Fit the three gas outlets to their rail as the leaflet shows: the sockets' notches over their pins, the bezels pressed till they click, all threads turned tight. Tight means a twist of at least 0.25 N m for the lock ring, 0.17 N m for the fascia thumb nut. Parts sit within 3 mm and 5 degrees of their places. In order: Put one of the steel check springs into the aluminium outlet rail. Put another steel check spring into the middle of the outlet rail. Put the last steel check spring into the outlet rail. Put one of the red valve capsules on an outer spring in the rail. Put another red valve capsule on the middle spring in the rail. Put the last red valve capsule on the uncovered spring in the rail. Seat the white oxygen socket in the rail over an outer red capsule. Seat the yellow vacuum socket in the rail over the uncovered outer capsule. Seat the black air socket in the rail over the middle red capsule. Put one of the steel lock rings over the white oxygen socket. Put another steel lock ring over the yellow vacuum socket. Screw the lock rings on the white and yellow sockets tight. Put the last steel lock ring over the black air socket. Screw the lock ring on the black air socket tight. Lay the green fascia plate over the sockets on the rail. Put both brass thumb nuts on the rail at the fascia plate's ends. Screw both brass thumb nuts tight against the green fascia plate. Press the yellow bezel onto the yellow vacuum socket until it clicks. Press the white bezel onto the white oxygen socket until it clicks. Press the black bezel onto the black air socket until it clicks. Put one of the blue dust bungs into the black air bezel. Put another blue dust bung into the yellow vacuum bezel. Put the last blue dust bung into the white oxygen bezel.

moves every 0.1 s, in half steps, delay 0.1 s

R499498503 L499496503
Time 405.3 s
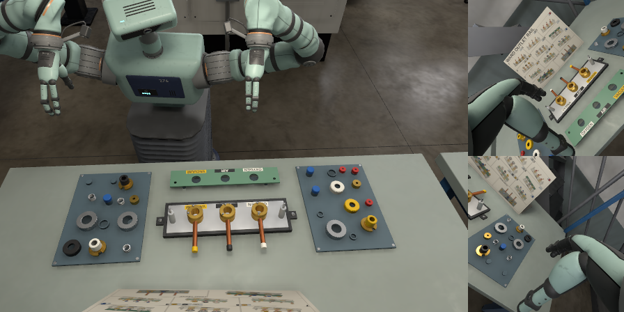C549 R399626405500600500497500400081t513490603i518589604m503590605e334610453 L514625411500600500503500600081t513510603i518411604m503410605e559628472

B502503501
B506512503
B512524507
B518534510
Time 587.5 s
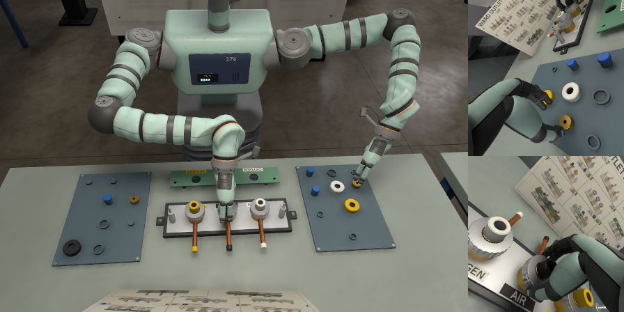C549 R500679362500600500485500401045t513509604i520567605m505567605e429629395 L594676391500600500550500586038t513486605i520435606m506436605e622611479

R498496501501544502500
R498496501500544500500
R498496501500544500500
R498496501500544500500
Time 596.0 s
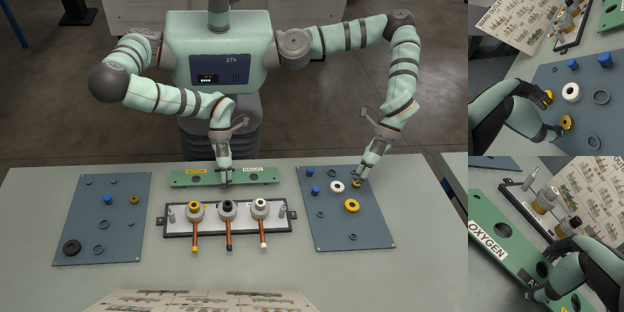C549 R498687395500600500508500400052t513506605i520570605m505570605e433608398 L594676391499600500550500586038t513486605i520435606m506436605e622611479

hold
R497484502
R497466502
R498438501
R498416497
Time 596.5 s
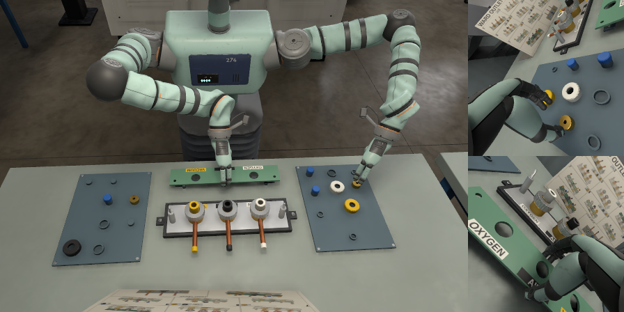C549 R498682395500600500508500400052t513506605i520570605m505570605e431603400 L594676391499600500550500586038t513486605i520435606m506436605e622611479

R501414474
R503428447
R503456421t500528495m500486497
R503484405
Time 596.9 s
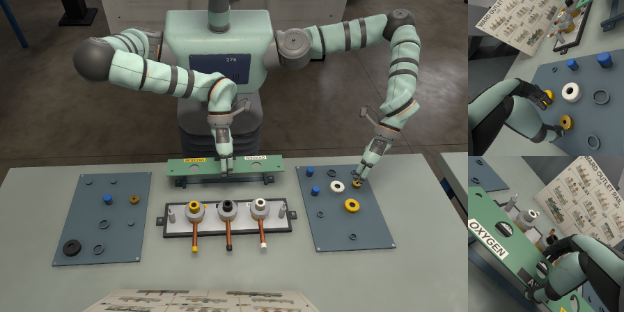C549 R499667388500600500508500400052t513506605i520570605m505570605e427597403 L594676391499600500550501586038t513486605i520435606m506436605e622611479

R504498402500502500500
R504502411
R500506439
R499510468
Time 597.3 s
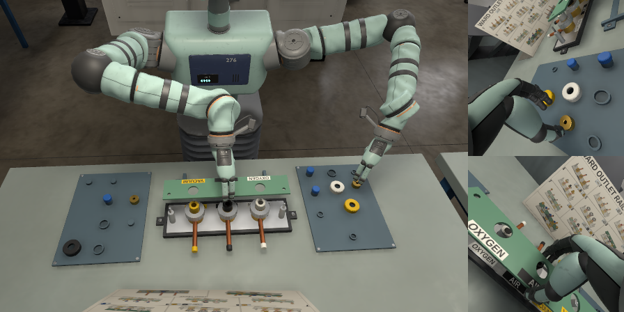C549 R500666368500600502507502400052t512506605i520570605m505570605e426603400 L594676391500600500550500586038t513486605i520435606m506436605e622611479

R498508489
hold
hold
hold
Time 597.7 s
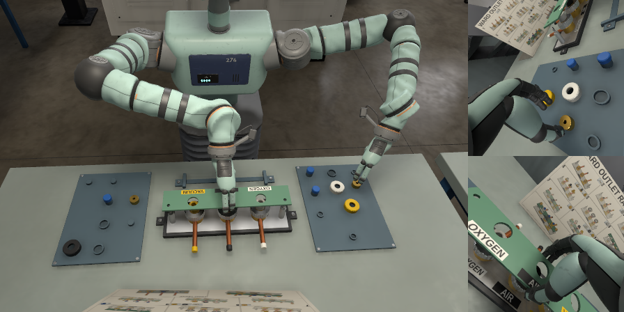C549 R501668363500600501507501400052t512506605i520570605m505570605e426606400 L594676391499600500550501586038t513486605i520435606m506436605e622611479

R498500501
R499504503498500501500
R499506503497500502500
R499508503
